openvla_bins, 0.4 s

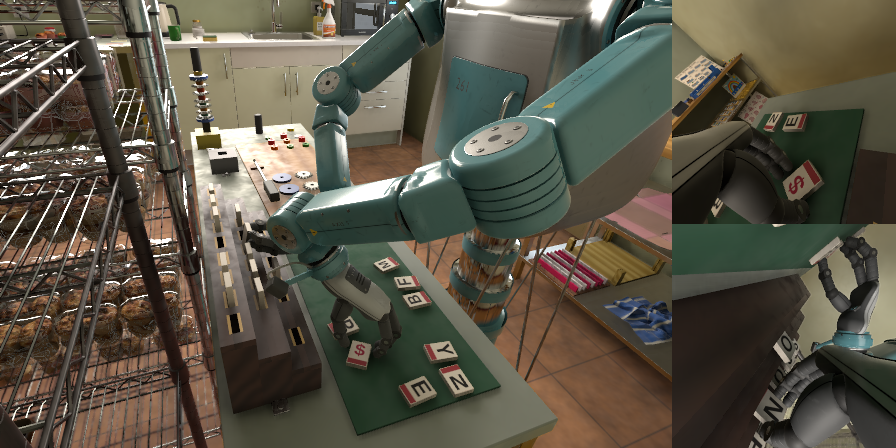R -143 18 667, -91 -4 -41, 35 48 -80, 28, tips 15 23 125, 21 66 125, 5 67 125. L 40 188 602, -2 86 51, -97 -15 22, 38, tips 15 -20 125, 21 -73 126, 4 -73 126. Base. Camera 501, 3 -85 -53

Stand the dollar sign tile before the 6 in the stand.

127 130 131 139 135 117 36 128 128 128 128 128 128 128 128 128 127 132 130 128 128 128 41 128 123 128 128 134 128 128 133 128 128 128 128
